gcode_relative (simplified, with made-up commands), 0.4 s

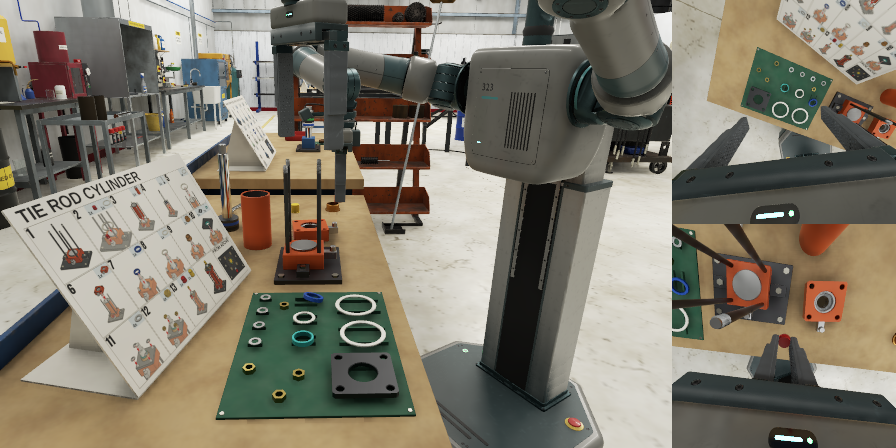R 457 -197 144, 0 -1 -100, -50 -86 1, 19. L 718 125 346, 0 0 -100, 0 -100 0, 128. Base. Camera 1016 679 430, -50 -80 -33, -85 53 1

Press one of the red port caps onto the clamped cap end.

T1 G91 G1 X24.4 Y51.4 Z-50.5 A0.0 B0.0 C0.0 S0.1
T2 G91 G1 X-0.2 Y0.8 Z0.1
